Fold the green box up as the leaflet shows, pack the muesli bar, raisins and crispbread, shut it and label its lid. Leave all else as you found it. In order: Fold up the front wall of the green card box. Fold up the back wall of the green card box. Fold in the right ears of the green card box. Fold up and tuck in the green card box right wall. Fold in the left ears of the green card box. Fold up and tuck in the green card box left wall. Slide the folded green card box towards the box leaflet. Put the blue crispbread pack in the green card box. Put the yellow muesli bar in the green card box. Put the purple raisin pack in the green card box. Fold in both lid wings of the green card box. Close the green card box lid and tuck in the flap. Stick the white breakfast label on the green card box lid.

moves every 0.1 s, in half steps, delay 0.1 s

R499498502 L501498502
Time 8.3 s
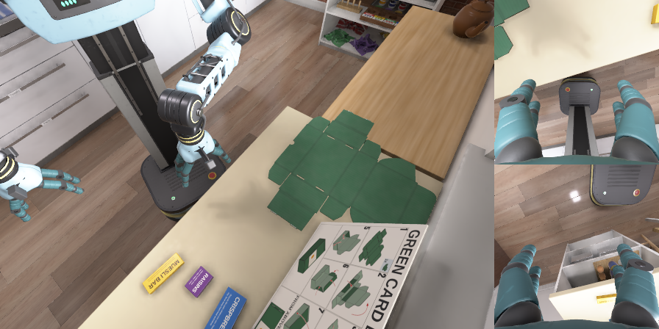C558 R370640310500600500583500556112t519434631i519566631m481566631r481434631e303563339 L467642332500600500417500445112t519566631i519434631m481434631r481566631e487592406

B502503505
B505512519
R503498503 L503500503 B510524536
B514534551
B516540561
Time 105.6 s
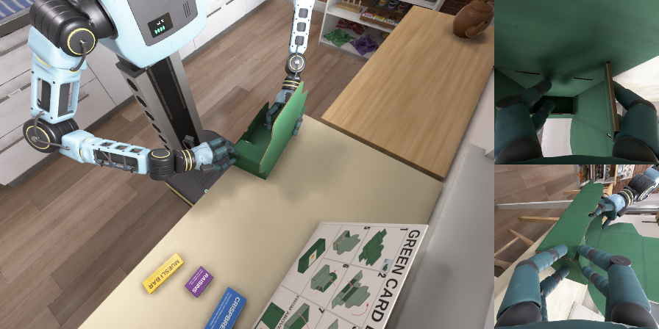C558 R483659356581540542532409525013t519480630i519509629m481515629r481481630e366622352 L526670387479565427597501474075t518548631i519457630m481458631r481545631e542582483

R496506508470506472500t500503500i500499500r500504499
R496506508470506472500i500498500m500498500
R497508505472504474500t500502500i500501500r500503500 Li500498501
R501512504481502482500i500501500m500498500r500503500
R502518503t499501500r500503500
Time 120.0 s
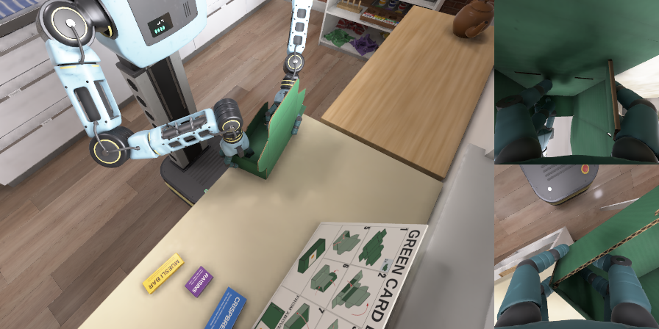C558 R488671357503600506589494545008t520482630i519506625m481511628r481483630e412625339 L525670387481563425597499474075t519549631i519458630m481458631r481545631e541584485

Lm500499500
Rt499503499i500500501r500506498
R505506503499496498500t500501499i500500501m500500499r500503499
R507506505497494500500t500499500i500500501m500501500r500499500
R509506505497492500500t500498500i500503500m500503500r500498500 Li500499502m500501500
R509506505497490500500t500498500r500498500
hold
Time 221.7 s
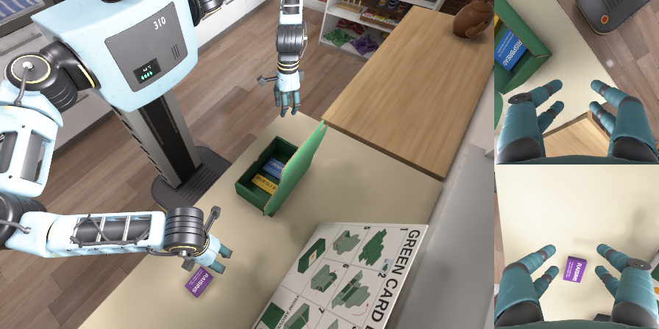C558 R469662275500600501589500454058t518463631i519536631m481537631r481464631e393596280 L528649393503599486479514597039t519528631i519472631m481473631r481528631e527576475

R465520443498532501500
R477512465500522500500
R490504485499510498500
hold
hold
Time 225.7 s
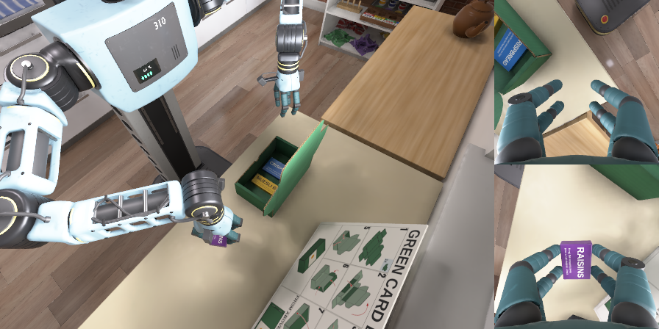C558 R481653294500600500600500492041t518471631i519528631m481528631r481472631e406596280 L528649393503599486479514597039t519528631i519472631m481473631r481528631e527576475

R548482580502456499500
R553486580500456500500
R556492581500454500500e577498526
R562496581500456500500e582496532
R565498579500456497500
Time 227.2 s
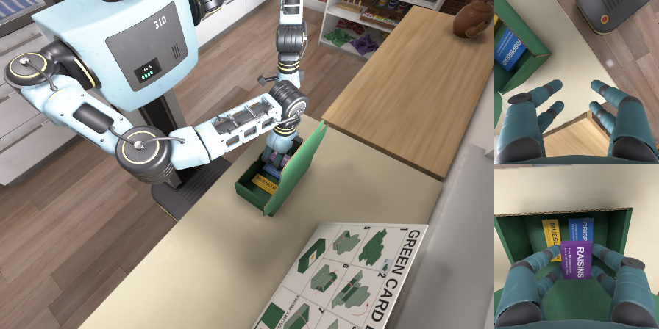C558 R521650345500600500563500578041t518471631i519528631m481528631r481472631e452595310 L528649393503599486479514597039t519528631i519472631m481473631r481528631e527576475

hold
hold
hold
hold
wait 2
R496500498
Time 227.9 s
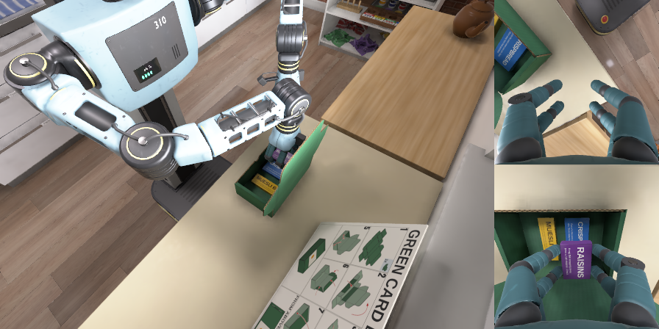C558 R522650345500600500561500580041t518471631i519528631m481528631r481472631e453594312 L528649393503599486479514597039t519528631i519472631m481473631r481528631e527576475

hold
R496498498
hold
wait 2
R499522498
R499548498e502514509
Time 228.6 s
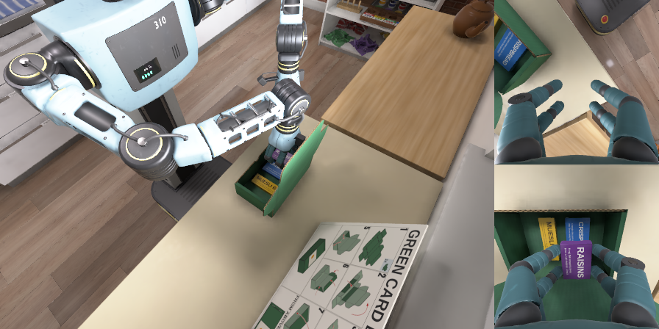C558 R522651345500600500561500580041t518471631i519528631m481528631r481472631e453595312 L528649393503599486479514597039t519528631i519472631m481473631r481528631e527576475

R499568498
R499572498
R497562500
R497548500
R497534500499502498500
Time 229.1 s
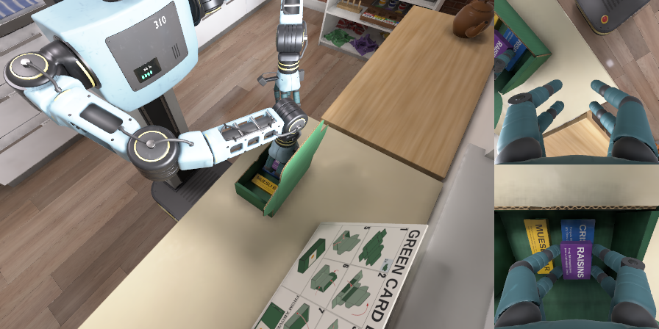C558 R522666345500600500561500580041t518471631i519528631m481528631r481472631e453600315 L528649393503599486479514597039t519528631i519472631m481473631r481528631e527576475

R497524500i500497500m500498500r500503500
R497512500t500501500i500499500m500499500r500501500
Rt500499500i500501500m500501500r500499500
Rt500496500i500503500m500503500r500497500
Rt500494500i500505500m500505500r500495500
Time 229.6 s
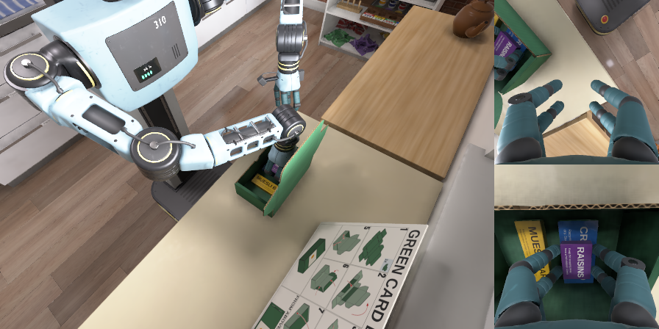C558 R522669345500600500561500579043t518470631i519529631m481529631r481471631e452602315 L528649393503599486479514597039t519528631i519472631m481473631r481528631e527576475

Ri500506500m500505500r500494500
Rr500496500
hold
Ri500501500
R497484500
R497468500
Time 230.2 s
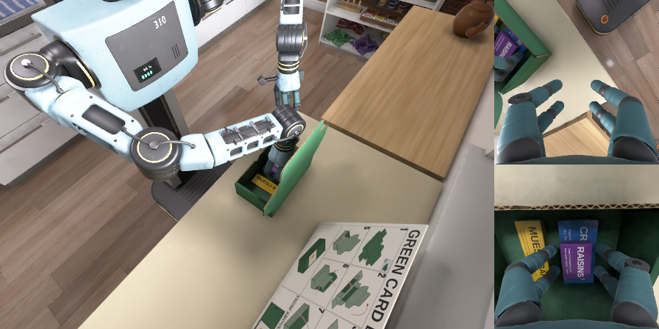C558 R522669345500600500561500579054t518465631i519535631m481534631r481465631e452602315 L528649393503599486479514597039t519528631i519472631m481473631r481528631e527576475

R497450500
R497440500
R497424500
R497416500
R496438501
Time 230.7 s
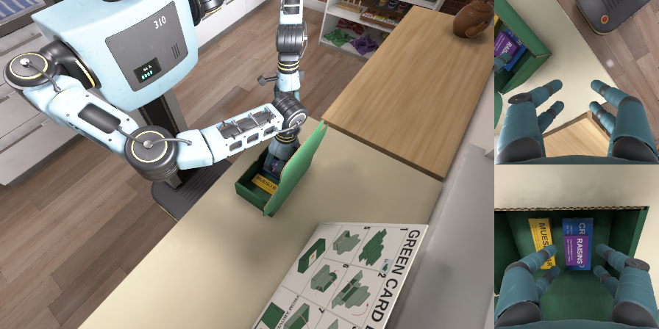C558 R522656345500600500561500579054t518465631i519535631m481534631r481465631e453596312 L528649393503599486479514597039t519528631i519472631m481473631r481528631e527576475

R497470500
hold
hold
hold
R497498500e503492500 L497498500
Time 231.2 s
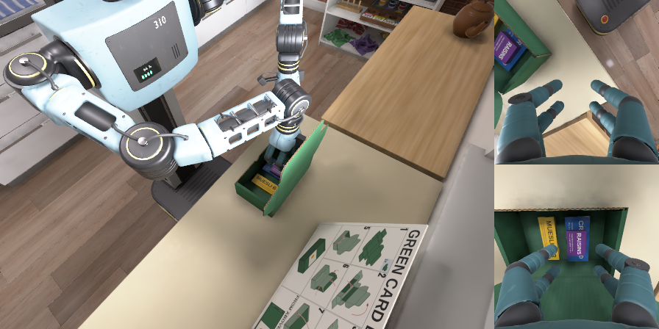C558 R522650345500600500561500579054t518465631i519535631m481534631r481465631e453595312 L528649393503599486479514597039t519528631i519472631m481473631r481528631e527576475

R497488500e503482500 L497488500e502490499
R497472500e503468500 L497472500e502472499
R497456500e501458502 L497456500e502458499
R496448501e501452502 L497450500e502452499
R496454501e501454502 L497454500e502452496
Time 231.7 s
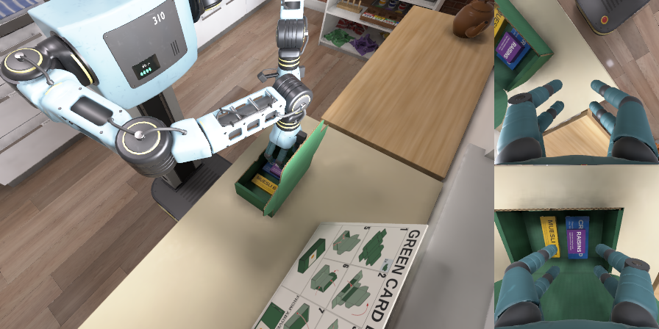C558 R522646345500600500561500579054t518465631i519535631m481534631r481465631e453590312 L528645393503599486479514597039t519528631i519472631m481473631r481528631e527572475

R497470500e502468503 L497468500e502466496
hold
hold
hold
hold
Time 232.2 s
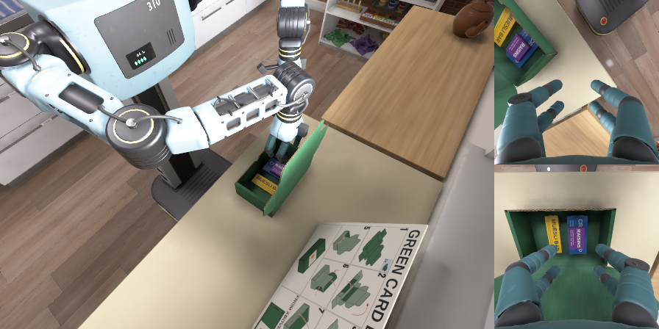C558 R522640345500600500561500579054t518465631i519535631m481534631r481465631e453583312 L528639393503599486479514597039t519528631i519472631m481473631r481528631e527565475

R492488496500488500500t500501500i500499500 L499502496498514497500t500501500i500499500m500499500
R488478491500478500500m500499500r500501500 L500506490495530494500t500502500m500498500r500501500
R487472490500472500500t500504499i500493499m500493499r500507499 L500508484494540492500
R486470488500470500500t500501500i500499500m500499500r500501500 L499506483494542492500i500499500r500502500
R486470488500470500500t500504499i500494499m500494499r500506499 L502506483493542491500i500499500r500501500
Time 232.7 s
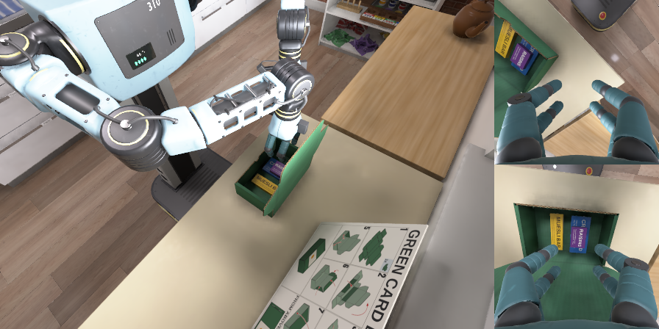C558 R521636344500600500548500588048t518467631i519531631m481531631r481469631e452582309 L529640391503598483500517598042t519529631i519471631m481471631r481529631e527566474

R486470488500470500500t500501500i500499500m500499500r500501500 L500508484493544491500t500501500i500498500m500499500r500502500
R487470490500470500500i500501500m500501500r500499500 L500508484493544491500r500501500
R487470490500470500500t500500501i500501501m500502501r500499501 L500508484494542492500t500501500m500498500r500501500
R486472488500470500500 L502506483494542492500t500501500
R486472488500470500500i500499500m500499500r500501500 L500508484494542492500t500501500i500499500r500501500
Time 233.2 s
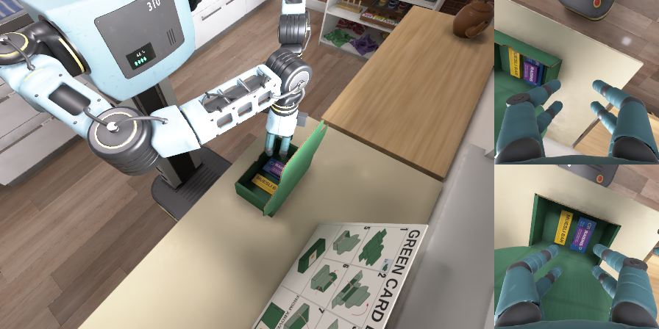C558 R518629341500600500526500596047t518469631i519531631m481532631r481469631e450579306 L529642387503597476534521591044t519530631i519470631m481470631r481530631e528567473

R486470488497470500500t500501500i500499500m500499500r500501500 L500508484491542492500t500501500e502498493
R486470488498470501500i500498500r500501500 L500508484491542492500t500502500i500498500m500499500r500502500
R485470491500470500500t500504499i500493499m500494499r500506499 L502506483493542491500
R487470490500470500500t500501500i500499500m500499500r500501500 L502506483494542492500m500498500
R486470488500470500500t500504499i500494499m500494499r500506499 L502506483494542492500
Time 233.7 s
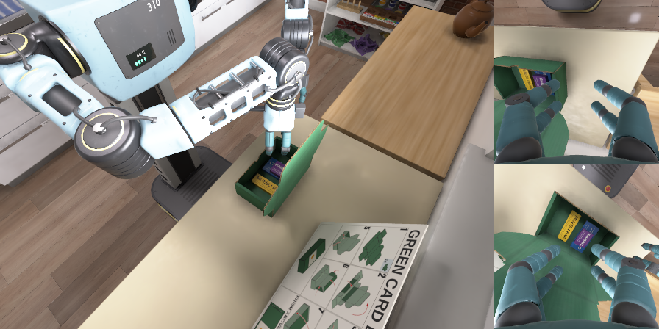C558 R516623339501600499503501600040t518471631i519527631m481528631r481472631e448576303 L530644383500595470564523574048t519532631i519468631m481469631r481532631e529567472

R486470488500470500500t500500501i500501500m500500501r500501500 L500508484494542492500t500501500i500499500m500498500r500502500
R486472488500470500500r500499500e491482489 L500508484493542491500
R486472488500470500500t500500501i500500501m500500501r500500501 L500508484493542491500t500501500i500498500
R486470488498470501500t500501500i500501500m500501500r500499500 L500508484493542491500m500499500
R487470490500472500500t500502499i500499500m500498499r500501500 L502508483494542492500t500501500m500499500r500501500
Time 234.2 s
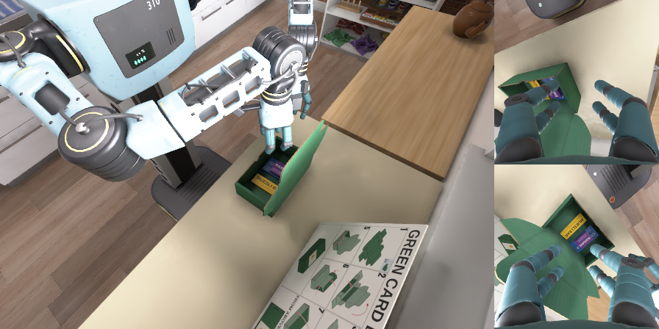C558 R513616336501600499479501598039t518472632i519527631m481527631r481473631e446572300 L531646379495594466586521547050t519533631i519467631m481467631r481533631e530566469

R487470490500472500500m500499500 L502506483494542492500
R486472488499470498500i500498500m500498500r500501500 L502506483491542492500t500502500i500499500m500498500r500502500
R487472487499470498500t500504500i500493499m500494499r500506499 L502506483491542492500
R489472489500470500500t500499500i500499500m500499500r500500501 L500508484493542491500i500498500
R492472486500470500500t500503500i500495499m500494499r500505499 L500508484494542492500
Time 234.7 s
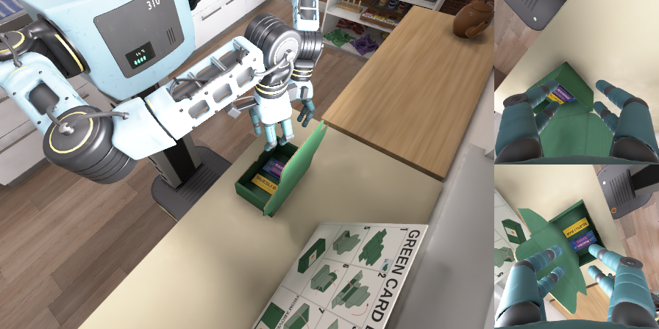C558 R511611334502600499459502591033t518475631i519524631m481524631r481476631e444570298 L532648376489593464597518518052t519535631i519466631m481465631r481535631e531567467

R496474485498470501500t500500501i500502500m500501500r500499500 L501508482494542492500t500501500m500499500r500501500
R504478482498470501500r500499500 L502508483493542491500
R511480479500470500500m500503501 L502508483493542491500t500501500i500498500m500498500r500502500e509500475
R523484474500470500500 L500508484493542491500t500501500
R531488471499470498500 L502506483494542492500t500502500
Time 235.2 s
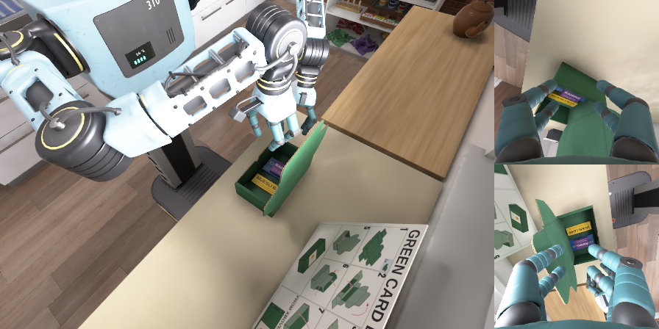C558 R512606330501600499439501579033t518475632i519525631m481524631r481475631e444568298 L532650372483591463598512485055t519536631i519464631m481464631r481536631e533568462

R538492467499470498500 L502506483493542491500
R540494466499472498500 L502506483493542491500i500499500m500499500r500501500
R535502470499474498500t500500499 L500508484493542491500
R527514476499480498500 L501508482494542492500i500499500m500498500r500501500
R516526485499488498500 L500514484495536494500m500499500
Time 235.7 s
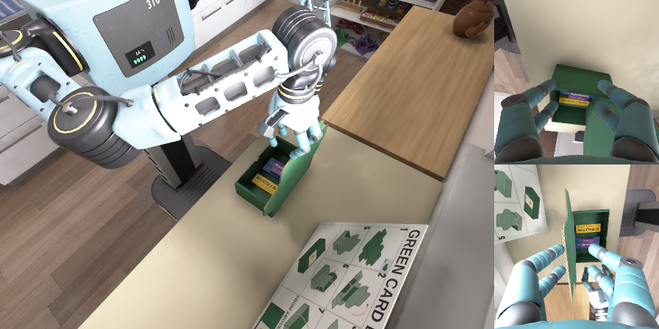C558 R522605322501600499422501562034t518475631i519525631m481525631r481475631e448566303 L533652368476591465587503450058t519537631i519463631m481463631r481537631e535570456

R507534492 L499522488495528494500
R500538497 L498526494
R497538500 L499526498499506498500
R497536500 L498524501e503504485
R497532500e499512498 L498522501
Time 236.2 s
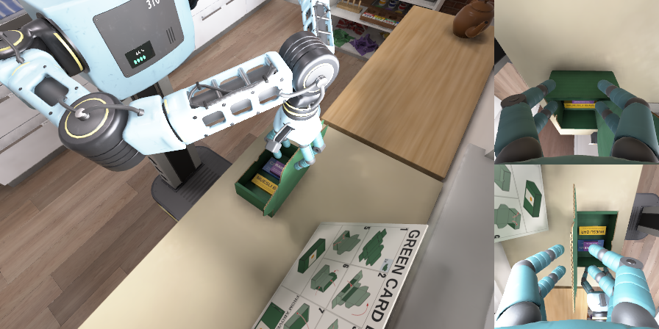C558 R523614321502600499420502561034t518475631i519525631m481525631r481475631e448570303 L534657366474591467579500439058t519537631i519463631m481462631r481537630e536573452

R497522500 L496518501
Lr500501501
L497518500502500499500m500499501r500501501
Rt500504500i500496500m500494499r500505500 L498516501
Lm500499502
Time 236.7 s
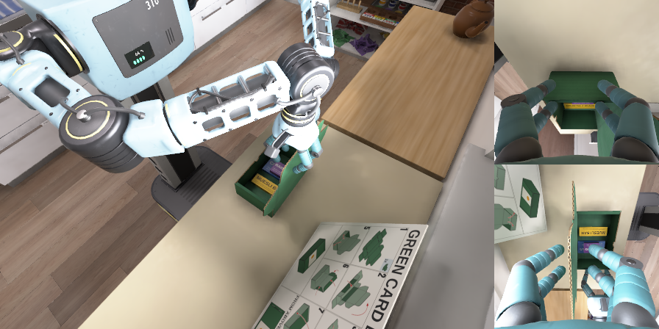C558 R523616322502600499420502561034t518475631i519525631m481525631r481475631e448570303 L534658366474590465579500439058t519537631i519463631m481462630r481537630e536573452

Rt500504500 Lr500502502
Rt500504500i500496500m500495500r500505500
Rt500504500i500496500r500504500
Rt500504500m500496500r500504500
Rt500504500i500496500m500496500r500504500
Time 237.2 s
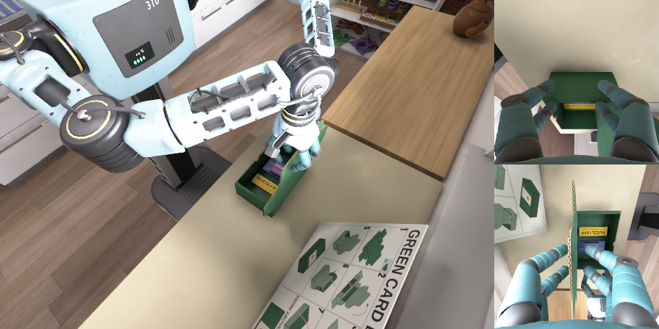C558 R523616322502600499420502561020t518482631i519518631m481517631r481482631e448570303 L534658366474590465579500439058t519537631i519463631m481462631r481537631e536573452

Rt500504500i500496500m500496500r500504500
Rt500504500m500496500r500504500
Rt500504500i500496500m500496500r500504500 Lr500503501
Rt500504500m500496500r500504500
Rt500504500i500496500m500496500r500504500 Lm500500502
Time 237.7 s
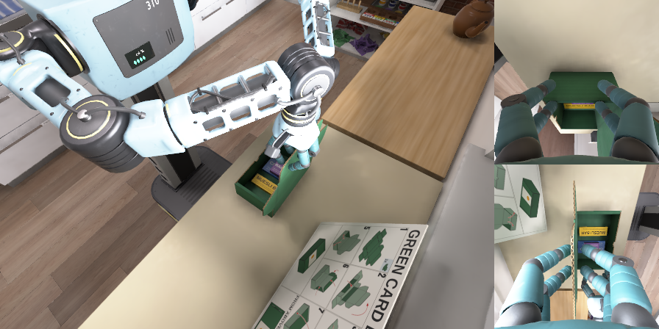C558 R523616322502600499421502561009t518488631i519513631m481512631r481488631e448570303 L534658366474590465579500439058t519537631i519463631m481462631r481537631e536573452

Rt500504500i500496500m500496500r500505500
Rt500504500m500496500r500505500
Rt500504500i500496500m500496500r500505500
Rt500499500m500501500r500501500
Rt500499500i500496501r500499500 Lr500504500
Rt500504498i500496498m500494497r500506497
Rt500511496i500488494m500485494r500516493
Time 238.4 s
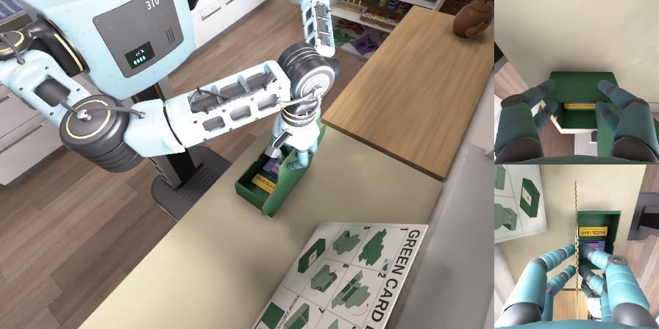C558 R523616322502600499421502561001t518491631i519508631m481509631r481491631e448570303 L534658367473590465579500439058t519537631i519463631m481462632r481538631e536573452

Rt500516492i500480488m500477488r500524487 Lm500499500
Rt500515492i500478487m500477487r500524486
Rr500523487
hold
Rt500514493
Rm500477487 Lr500504501
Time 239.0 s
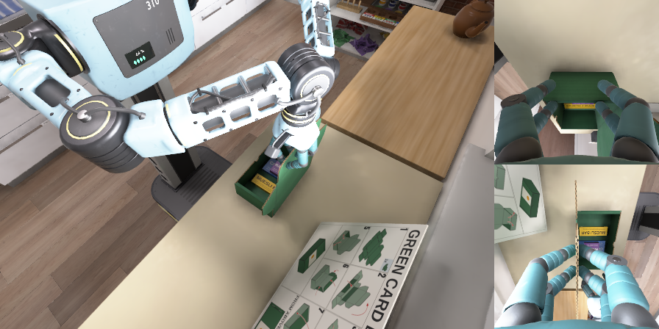C558 R523616322502600499420502561000t518494630i519507630m481507630r481494631e448570303 L534658366474590465579500439058t519537631i519463631m481462631r481538631e536573452

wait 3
R500500497
hold
hold
Lr500505501
hold
hold
R500502497490500487500
R502502496481500476500 Lm500499501
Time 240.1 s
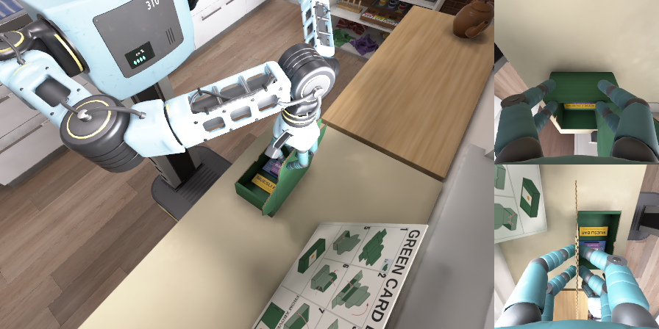C558 R523616321502600499420503561000t518494630i519507630m481507630r481494631e448570302 L534658366474590465579500439058t519537631i519463631m481462631r481538631e536573452

R502504496475500469500
R503506495474500467500 Lm500498502
R503508495474500464500 Lm500498502
R503510495474500464500i500480489
R503512495474500464500
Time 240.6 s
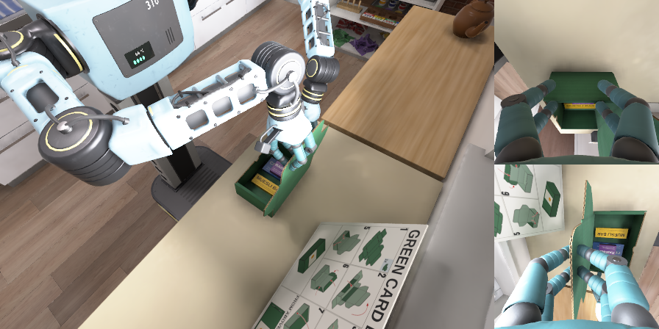C558 R524617320527594480425534557000t518493631i519506630m481506630r481493631e441571296 L534658367473590465579500439058t519537631i519463631m481463631r481538631e536573452

R503518495473500465500
R505522493473500465500i500482490m500479488r500524485 Lm500497501
R505526493473500465500
R507532492474500467500i500484492m500481490r500525485
R507536492474500467500t500517491i500482490m500480489 Lm500496501
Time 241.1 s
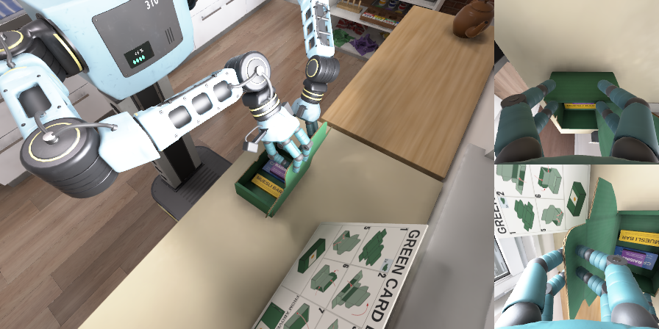C558 R526618319551577462439564546000t518492631i519505628m481505629r481491632e438573293 L534658367473590465579500439058t519537631i519463631m481463631r481539631e536573452

R507542492474500467500
R507544492474500467500e504524505
R505544493476500466500
R505540493474502464500 Lm500495500
R503540495474502464500 Lr500504500
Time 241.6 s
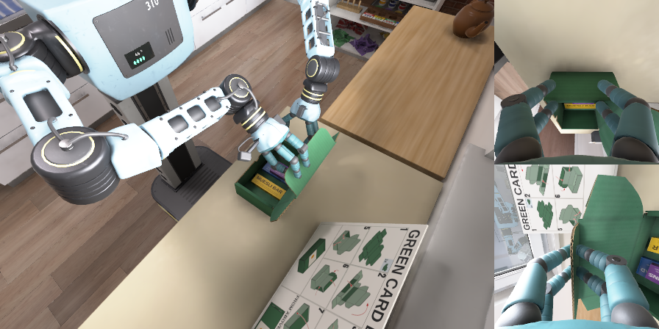C558 R528624318569551448459586531000t518492631i519505629m481505629r481492631e438578294 L534658367473590465579500439058t519537631i519463631m481463631r481538631e536573452

R503538495473500465500
R502538496474500467500t500516493i500481489m500478488r500524487
R502538496474500467500
R502538496476500466500 Lm500496501
R502534496477500467500t500512495i500484492m500483491r500518491
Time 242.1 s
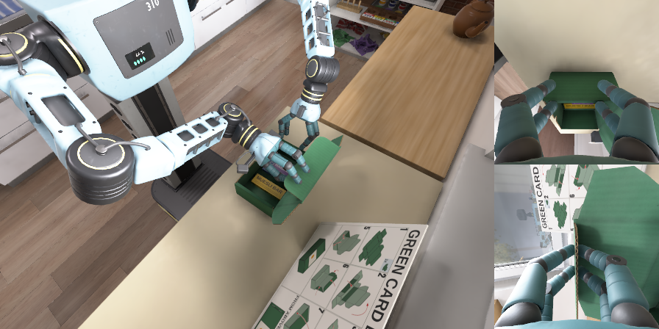C558 R529630317578519441485598511000t518492631i519506630m481506630r481492631e441587298 L534658366474590465579500439058t519537631i519463631m481462631r481538631e536573452

R500526497483500478500t500504498i500494497m500494497r500506497
Rt500499500i500501500m500501500r500499500 Lr500505501
Rt500497500i500503500m500503500r500497500
R499504498t500496500i500505500m500505500r500496500
Rt500484499i500518500m500518500r500484499 Lm500496502
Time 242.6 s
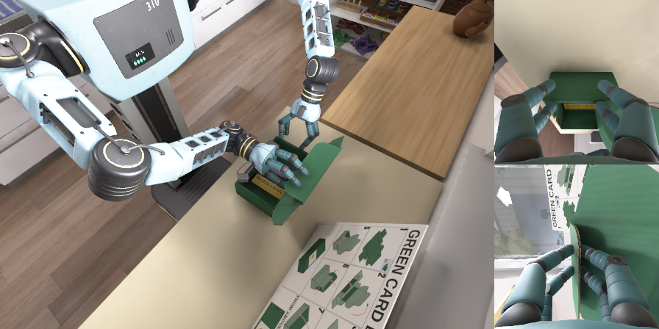C558 R529634317580503440497600502003t518489631i519508630m481508631r481488632e442592301 L534658366474590465579500439058t519537631i519463631m481462631r481538631e536573452

Rt500474498i500523501m500524500r500474498
Rt500474498i500520501r500474497
Rt500480498r500480497
Rt500492499i500509500m500509500r500489497
R498500497501502502500t500503501i500511500m500510500r500494498 Lr500505500
